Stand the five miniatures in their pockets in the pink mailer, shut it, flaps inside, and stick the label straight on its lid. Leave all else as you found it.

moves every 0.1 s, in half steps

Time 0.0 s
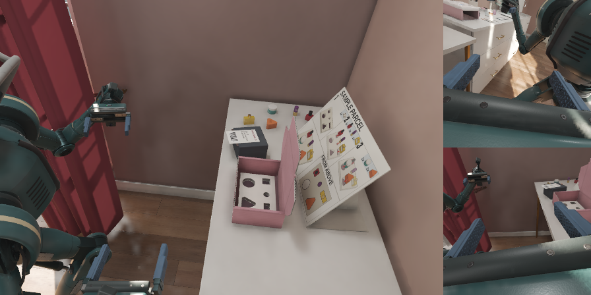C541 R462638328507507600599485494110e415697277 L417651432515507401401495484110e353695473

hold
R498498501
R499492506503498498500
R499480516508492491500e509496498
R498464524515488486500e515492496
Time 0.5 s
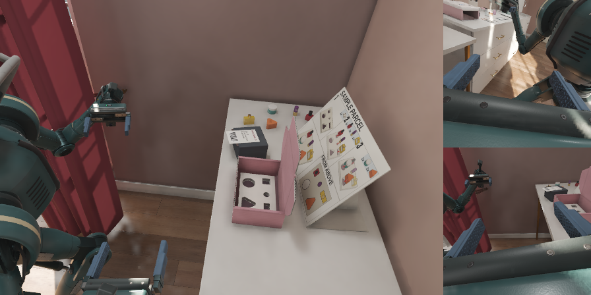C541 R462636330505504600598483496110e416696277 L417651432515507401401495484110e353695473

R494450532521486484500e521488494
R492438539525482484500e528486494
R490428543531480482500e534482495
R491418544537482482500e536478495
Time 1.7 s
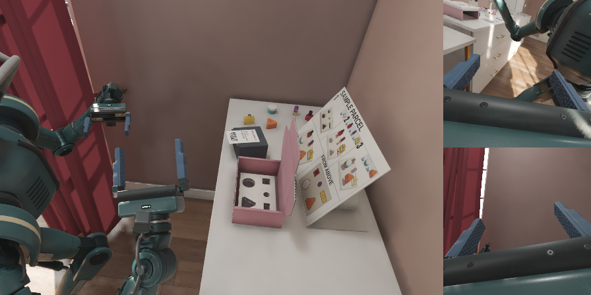C541 R471594358492440579597478493110e439678272 L417651432515507401401495484110e353695473

R598524561498534537500e524454485
R604552559488538537500e520454483
R604578552476540538500e517454482
R601602542466542538500e511456482
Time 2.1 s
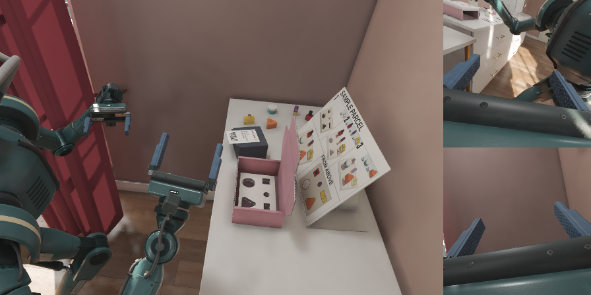C541 R492604370528449581595501468110e443668269 L417651432515507401401495484110e353695473

R590616527461540534500e508456481
R578628514456538531500e505460484
R563628498454534529500e502462483
R550622487455528526500e501466484
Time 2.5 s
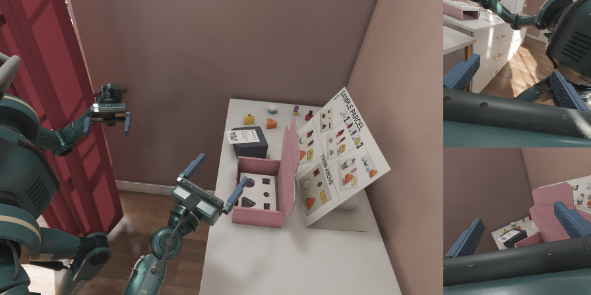C541 R509629373559483579581508442110e445661266 L417651432515507401401495484110e353695473

R537612480460524523500
R526594475466518518500
R518574477471514514500
R511552482478510511500
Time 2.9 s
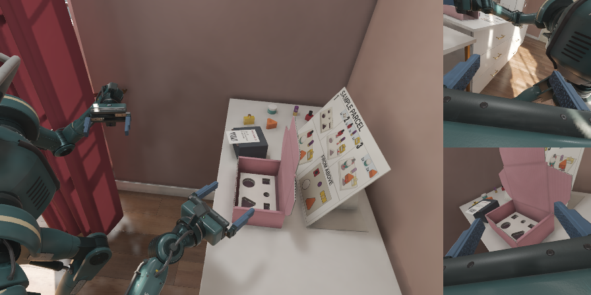C541 R515650368570512571571502430110e444656263 L417651432515507401401495484110e353695473

R504530489488506507500
hold
R500502500
hold
hold
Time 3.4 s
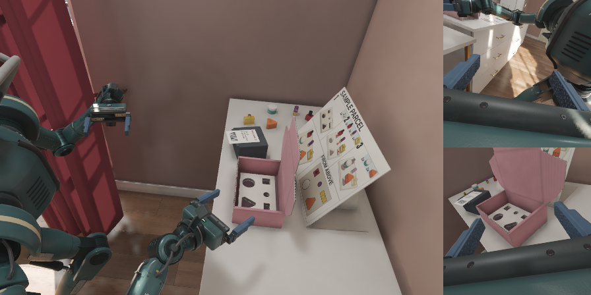C541 R516654367571517568569500428110e444655263 L417651432515507401401495484110e353695473

L500498500
L503492498498500497500
L508482494492502493500e505494506
L513468490489502488500e505488514
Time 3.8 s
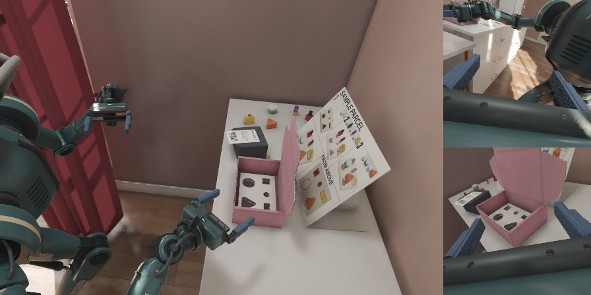C541 R516654367571517568569500428110e444655263 L418648432515503401401497485110e354695473

L517454490485500484500e509484518
L523442488478500481500e513480520
L530432490473498478500e515476524
L539422496470494477500e516468531
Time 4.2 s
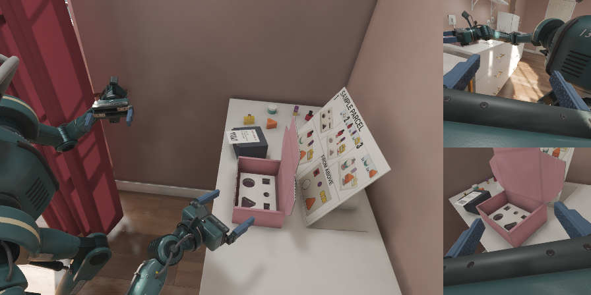C541 R516653366571517568569500428110e444655263 L421640429514492401401505485110e356692476

L502502503497500500500
hold
hold
hold
hold
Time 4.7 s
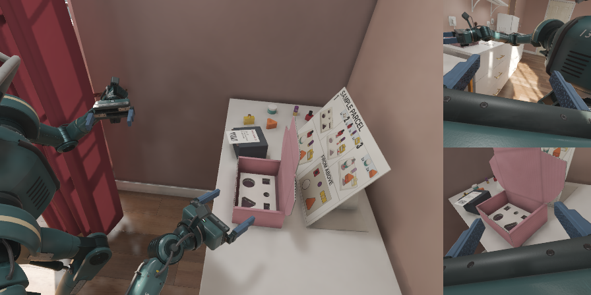C541 R516654367571517568569500428110e444655263 L421640430514491401401505486110e356692476

L506502515501492504500
L514504532503484510500
L520510550506476515500
R494494502 L493498500499500498500 B500500500
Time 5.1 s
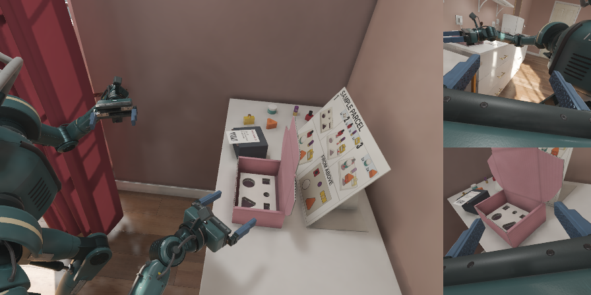C541 R517654366571518568569500428110e444655262 L424641431518491402402502482110e356692476

hold
hold
hold
hold
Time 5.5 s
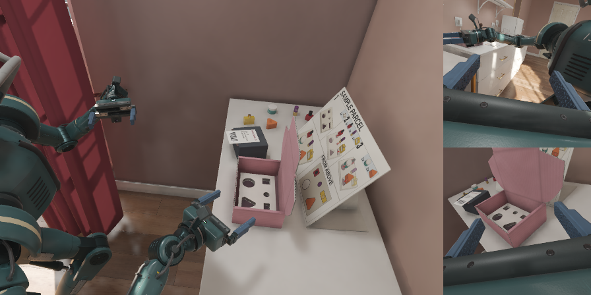C541 R516654366571517568569500428110e444655263 L423640431518490402402502482110e355692476

L497500502500500500500
Le507506492
Le512510486
Le514512482
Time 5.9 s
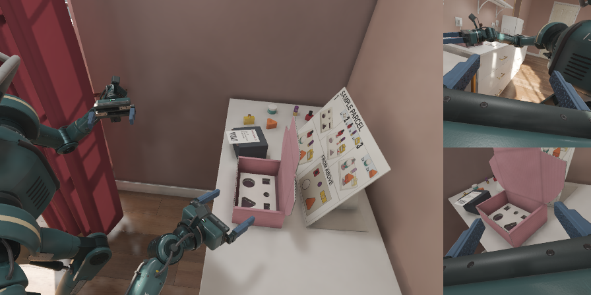C541 R516654367571517568569500428110e444655263 L423640431518490402402503482110e356693475

hold
hold
hold
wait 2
R500494500 L500494500
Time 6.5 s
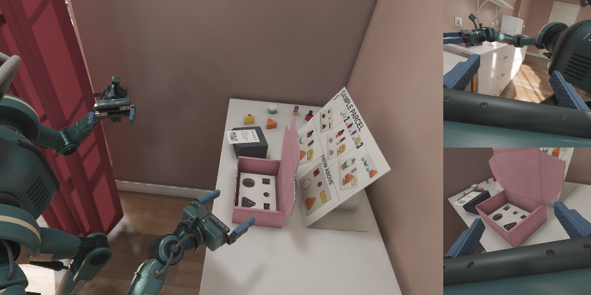C541 R516654366571517568569500428110e444655263 L423640431518490402402502482110e358694473

R500482500e500482500 L500482500e500482500
R500468500e500466500 L500468500e499466498
R500454500e500454500 L500454500e500456500
R500446500e503452500 L500446500e505452504
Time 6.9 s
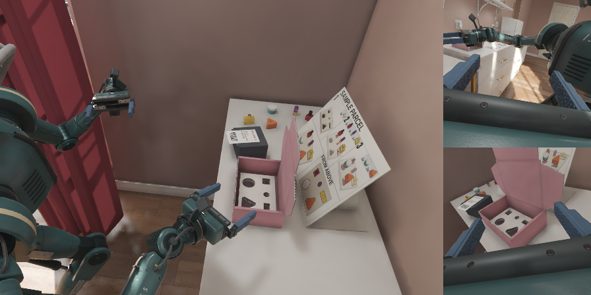C541 R516646366571517568569500427110e444648263 L423632431518490402402502482110e358688473

R500448500e502452499 L500448500e502454503
R500454500e500456500 L500454500e501456502
R500458500e500458500 L500458500e499458498
R500458500e500458500 L500458500e499458498
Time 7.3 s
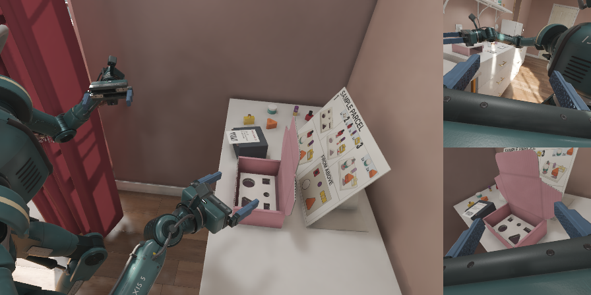C541 R516636366571517568569500427110e444639263 L423622431518490402402502482110e359678474

R500458500e500456500 L500458500e499458498
R500458500e500456500 L500458500e500458500
R500462500e500460500 L500462500e497460500
R500472500e497466500 L500472500e494464495
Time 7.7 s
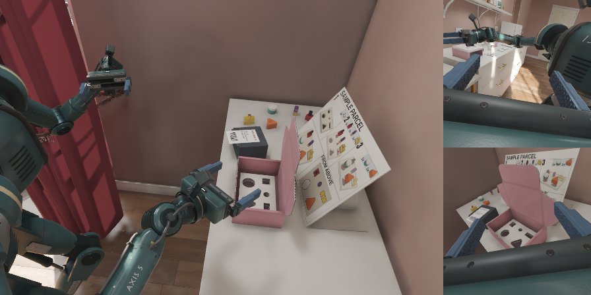C541 R516627366571517568569500427110e444630262 L423614431518490402402503482110e358669474

hold
hold
hold
hold
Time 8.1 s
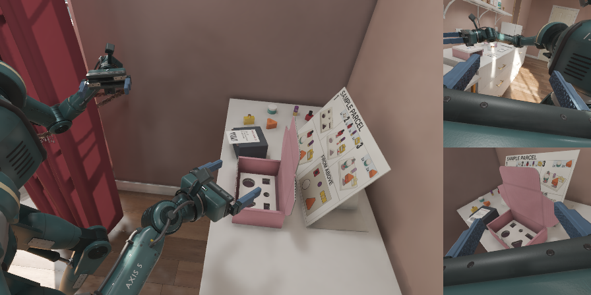C541 R516627366571517568569500428110e444628263 L423613431518490402402502482110e358667473

hold
hold
B505499493
B512497479
B522494464
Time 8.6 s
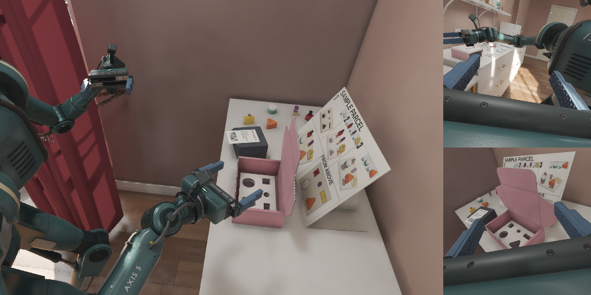C541 R518626363573517566567500426110e444628261 L426613430516490402401503484110e362667474

B530491451
B537489440
B541487431
B543486426
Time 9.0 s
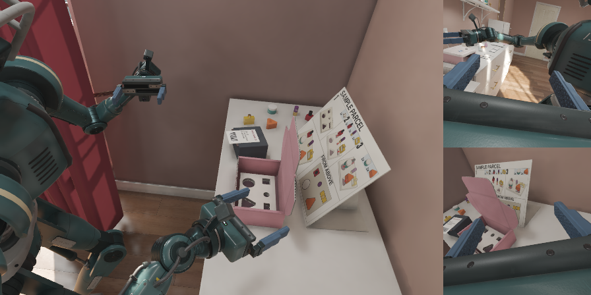C541 R529627342582517555556500417110e440627250 L447613421502490400400503498110e396667473

B544486425
B543486427
B541487432
B536489440
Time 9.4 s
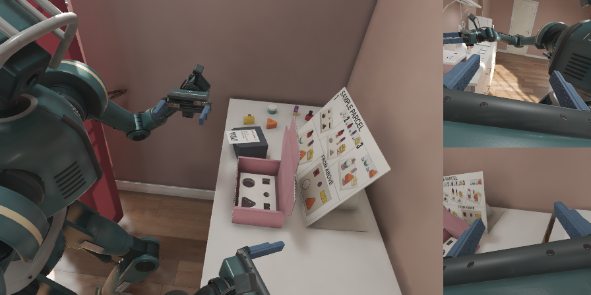C541 R540627304592517534534500406110e432627237 L480613400477490403403502522110e437667464

B530492450
B522494463
B513496478
B505499491
